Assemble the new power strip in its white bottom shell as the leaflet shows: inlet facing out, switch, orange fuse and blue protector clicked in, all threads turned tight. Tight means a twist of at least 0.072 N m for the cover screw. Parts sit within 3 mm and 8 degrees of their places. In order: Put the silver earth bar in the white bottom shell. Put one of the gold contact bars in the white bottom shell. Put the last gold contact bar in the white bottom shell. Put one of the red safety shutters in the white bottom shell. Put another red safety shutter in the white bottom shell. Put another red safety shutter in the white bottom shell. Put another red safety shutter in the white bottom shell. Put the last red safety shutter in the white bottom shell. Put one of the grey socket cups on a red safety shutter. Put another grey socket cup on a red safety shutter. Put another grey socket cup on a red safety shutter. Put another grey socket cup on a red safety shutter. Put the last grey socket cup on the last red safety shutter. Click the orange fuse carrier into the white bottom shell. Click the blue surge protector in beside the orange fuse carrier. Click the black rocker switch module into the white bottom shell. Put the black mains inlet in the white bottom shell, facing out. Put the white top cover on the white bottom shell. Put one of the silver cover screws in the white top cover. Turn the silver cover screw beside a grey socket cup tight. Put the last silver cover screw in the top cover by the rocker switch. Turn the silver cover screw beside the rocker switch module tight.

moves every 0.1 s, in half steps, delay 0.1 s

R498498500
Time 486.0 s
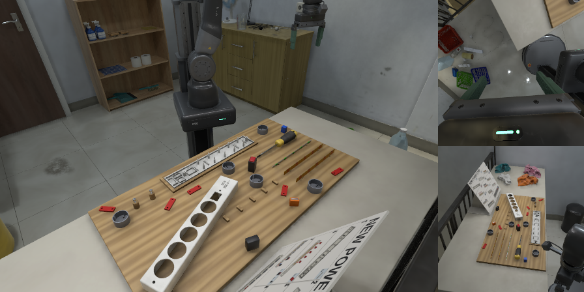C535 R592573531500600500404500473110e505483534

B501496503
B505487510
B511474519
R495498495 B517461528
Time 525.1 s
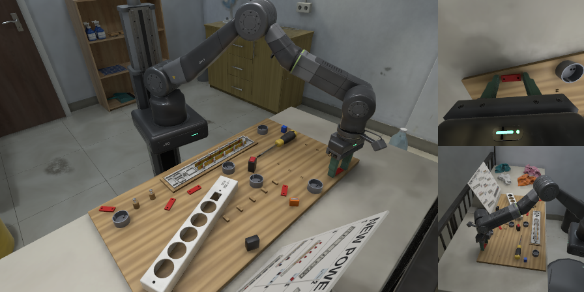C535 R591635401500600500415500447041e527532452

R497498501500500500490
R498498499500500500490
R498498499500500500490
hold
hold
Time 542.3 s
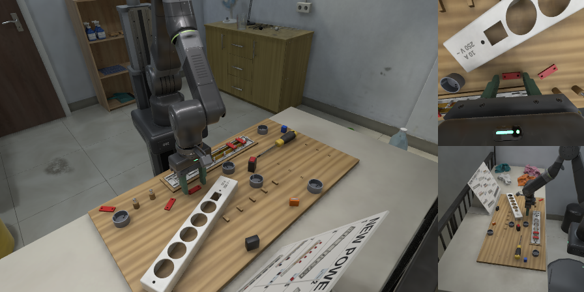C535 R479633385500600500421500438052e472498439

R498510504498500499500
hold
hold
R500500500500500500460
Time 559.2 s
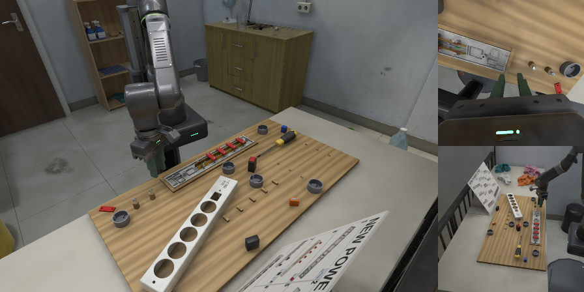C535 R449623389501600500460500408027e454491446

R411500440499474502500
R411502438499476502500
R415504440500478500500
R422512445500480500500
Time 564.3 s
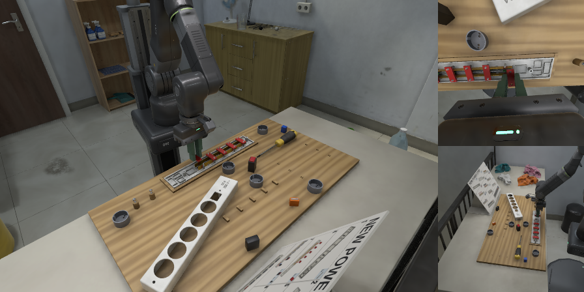C535 R482625412499600500425499433015e469488459

R506516505
hold
hold
hold
hold
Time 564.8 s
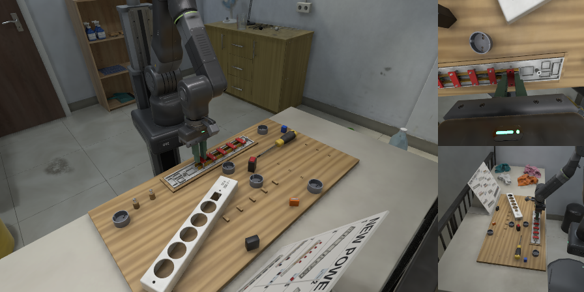C535 R483627412500600500424500435015e471489458

hold
hold
R498500499
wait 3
R499502502
R499506502
R500508500
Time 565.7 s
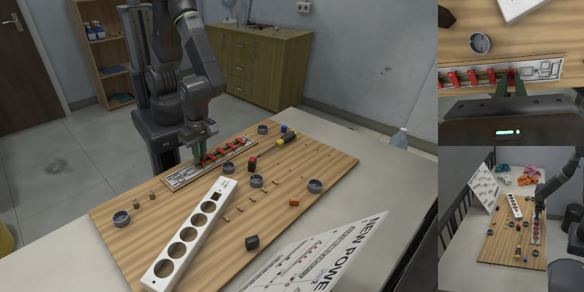C535 R483628412500600500424500435015e471489457

R500510500
R497510501
R497510501
R499506502
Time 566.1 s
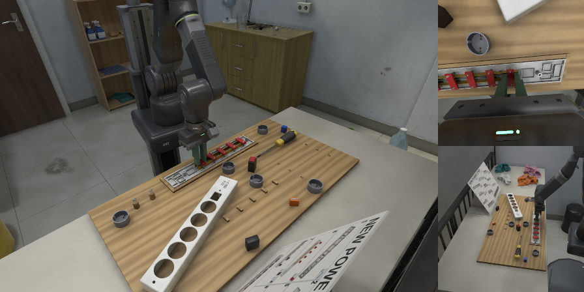C535 R483630412500600500424500435015e472491455

hold
hold
R500500500500500500510
R500500500500500500509
hold
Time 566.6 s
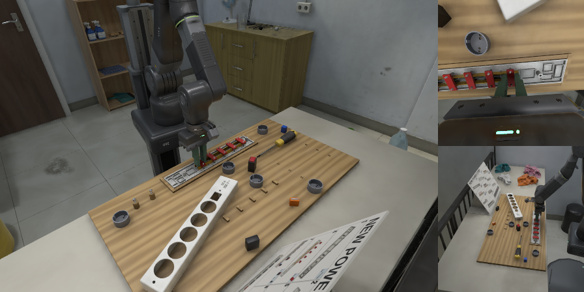C535 R483631412500600500424500435015e472491455

hold
hold
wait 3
R501484503500498500500
R507468508500492500500
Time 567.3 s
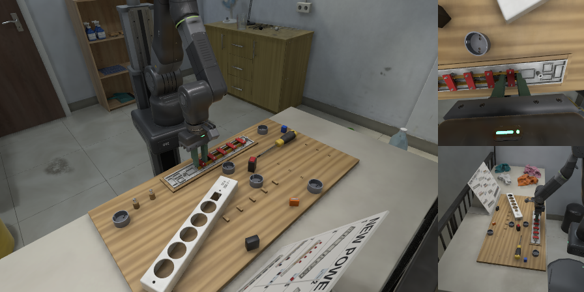C535 R483631412500600500424500435024e472490456

R529462528500480500500
R552466550500470500527
R570478564500468500500
R576490569500468500500
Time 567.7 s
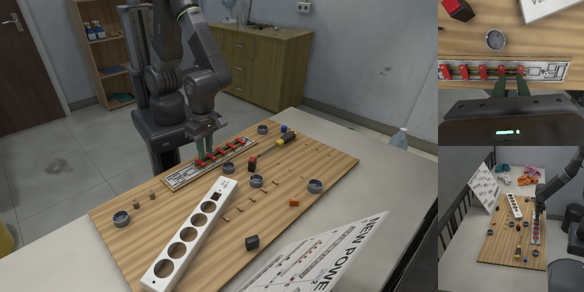C535 R491623419500600500436500424025e472487466

R578498570500464500500
R578500570501460498500
R580500571501458498500
R580500571501456498500
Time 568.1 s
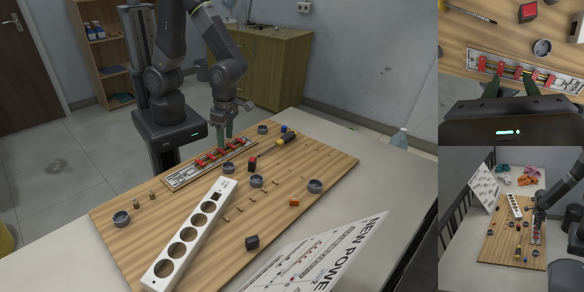C535 R505623432500600499455499411051e476486472

R578500570500456500500
R578500570500458500500
R578500570503464499500
R578502570503468499500
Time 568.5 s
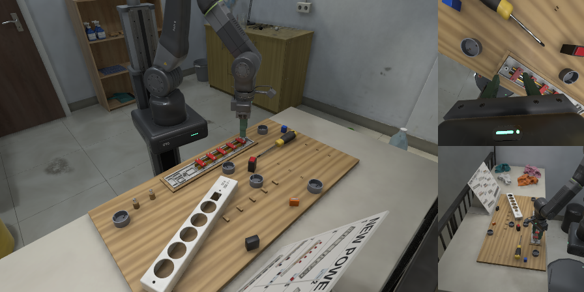C535 R525623449500600499489499401051e484488481

R574508564501470498500
R564514557501474498500
R541520536501480498500
R517522516500488500500
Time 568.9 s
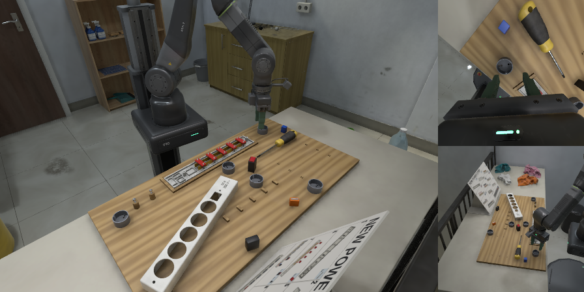C535 R540625462500600499509499400051e493491486

R505514504500494500500
hold
hold
hold
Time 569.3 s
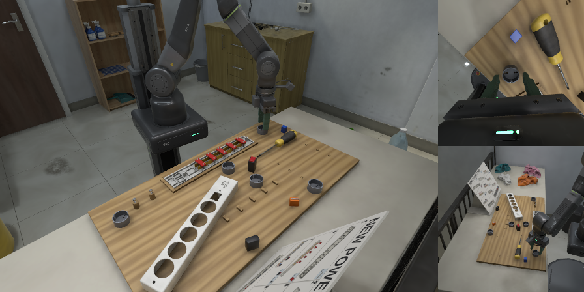C535 R541627463500600499514499401051e495492486

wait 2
R496500498
hold
R496498498
hold
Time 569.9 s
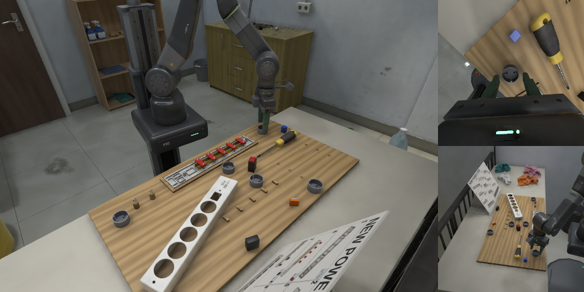C535 R541627463500600499513499401051e495492486

hold
R499512502
R499522502
R497524501
R498518499503500499500
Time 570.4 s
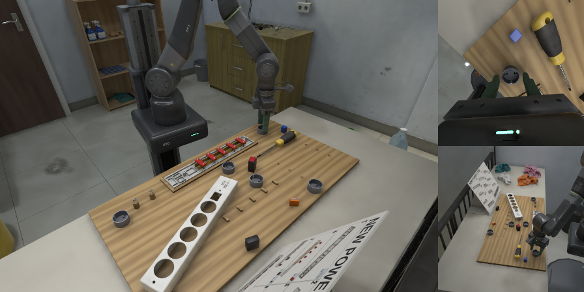C535 R541630463500600499513499401051e497493486

R498510499
R498504499500500500500
R497500501
R497498501500500500460
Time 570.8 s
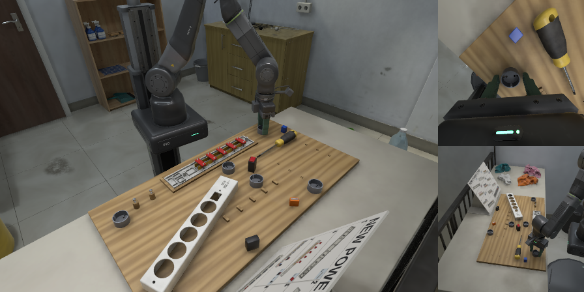C535 R541633463500600500514500401051e499495485

R497498501500500500460
R498498499500500500460
hold
R498500499500500500460
